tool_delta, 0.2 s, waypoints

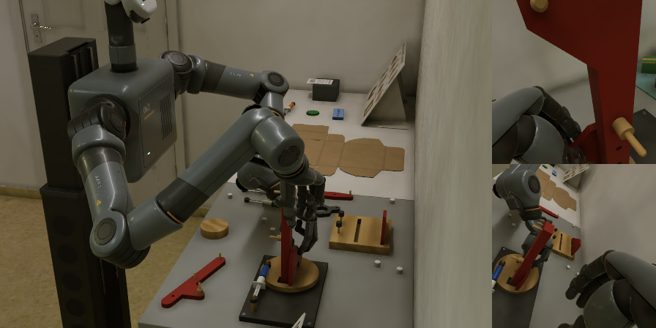R 96 605 1104, 0 100 0, 56 0 83, 30, tips 17 23 123, 26 70 125, 6 70 124, -13 40 67. L 113 808 1307, -9 91 -41, -96 3 28, 2, tips 17 -36 123, 24 -56 124, 6 -55 124, -14 -43 56. Base. Camera 907, -1 41 91, 100 1 0

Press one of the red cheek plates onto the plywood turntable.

R500500500t500500500i500500500r500500500 L498500505500500500498t505469485i499518491m500517490r500500500 B500500500
